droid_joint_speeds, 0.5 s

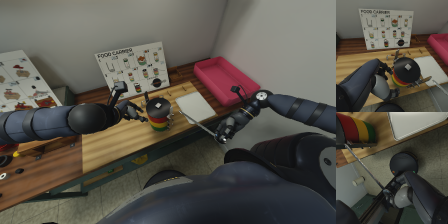R joints 99 107 -125 124 125 -76 52, 208 -280 175, -54 84 -8, 31 11 -94, 5, tips 15 31 124, 23 54 124, 7 49 125, -10 43 56, -22 42 51. L joints 87 39 -93 139 48 -71 132, 390 -7 223, -10 -62 -78, -96 -16 24, 29, tips 15 -17 124, 15 -77 125, 7 -44 74, -10 -40 66, -22 -39 60. Torso joints 779. Head -19 56. Camera 116 -23 618, 53 -18 -83, -33 -95 0

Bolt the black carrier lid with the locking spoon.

[-0.02, -0.01, -0.04, 0.08, 0.01, 0.09, 0.04, 1.00, 0.000, -0.004, 0.002, 0.001, 0.003, 0.003, 0.000, 0.001, 0.002, 0.000, 0.000, 0.000, 0.000, 0.000, 0.000, 0.00, 0.00, 0.00, 0.01, 0.00, -0.01, 0.01, 0.70, 0.000, 0.000, 0.000, 0.000, 0.000, 0.000, 0.000, 0.000, 0.000, 0.000, 0.000, 0.000, 0.000, 0.000, 0.000, -0.001, 0.00, 0.00]
